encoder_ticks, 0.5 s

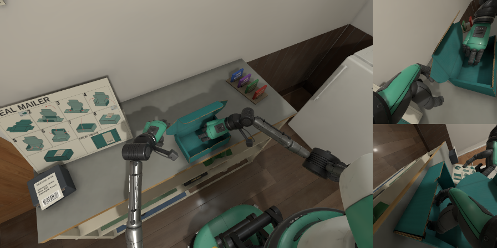R joints 35 21 -33 98 52 -66 -61, 542 -25 820, 43 3 -90, 4 100 5, 47, tips 15 16 124, 24 78 125, 6 78 125, -10 40 66, -21 39 59. L joints 40 42 -21 103 65 -66 -14, 572 182 933, 18 -15 -97, -72 65 -23, 47, tips 15 -16 124, 23 -78 125, 6 -78 125, -10 -40 66, -22 -39 60. Torso joints 232. Base. Camera 222 260 1578, 47 -25 -85, -46 -89 0
2451,2283,1673,3159,2635,1294,1354,47,15,16,124,24,78,125,6,78,125,-10,40,66,-21,39,59,2503,2528,1807,3224,2788,1296,1884,47,15,-16,124,23,-78,125,6,-78,125,-10,-40,66,-22,-39,60,232,0,0,2048

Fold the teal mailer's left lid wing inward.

2452,2282,1666,3150,2626,1292,1353,48,15,16,124,25,81,126,6,78,125,-10,40,66,-22,39,59,2258,2472,1870,3437,2470,1494,2122,47,15,-15,125,23,-77,125,6,-77,125,-10,-40,65,-21,-39,60,231,0,0,2048
